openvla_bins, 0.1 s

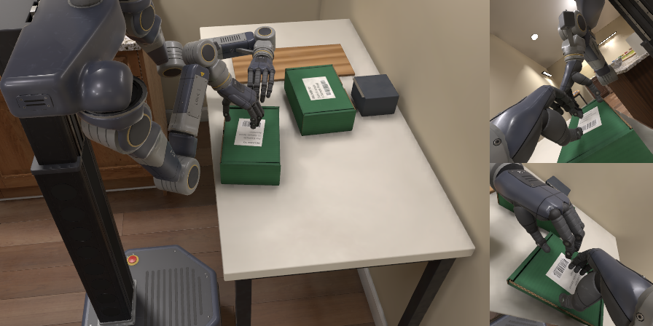R -12 -125 1337, -7 70 71, 100 8 2, 54, tips 15 13 124, 21 81 125, 4 81 125, -12 82 122, -28 84 109. L 24 -181 1368, -8 100 -3, 7 4 100, 42, tips 15 -19 125, 21 -76 126, 4 -76 126, -13 -75 122, -28 -79 110. Base. Camera 973, 0 -71 -71

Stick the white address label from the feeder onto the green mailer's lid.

128 126 131 128 125 125 143 128 128 128 128 128 128 128 128 128 128 128 128 128 128 128 127 112 130 131 122 122 160 128 128 128 128 128 128 128 128 128 128 126 128 128 127 128 128 128 128
